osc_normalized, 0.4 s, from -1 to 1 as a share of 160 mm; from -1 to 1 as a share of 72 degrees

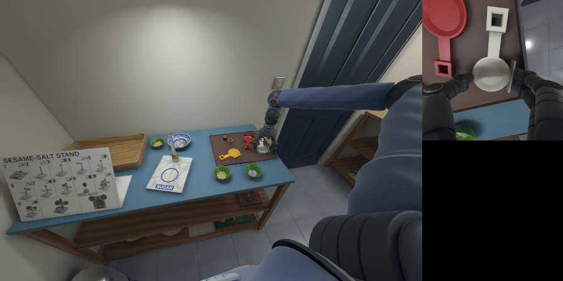R 661 -632 32, -2 -2 -100, -50 -87 2, 76, tips 0 -50 176, 15 49 178, -15 48 178. Base. Head -22 40. Camera 135 -41 702, 71 -28 -65, -37 -93 0

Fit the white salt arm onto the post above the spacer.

[0.079, 0.309, 0.295, -0.006, 0.002, -0.092, 0.19, 0.000, 0.000, 0.000, 0.000, 0.000, 0.000, 0.000, 0.000, 0.000, 0.000, 0.000, 0.000, 0.000, 0.000]
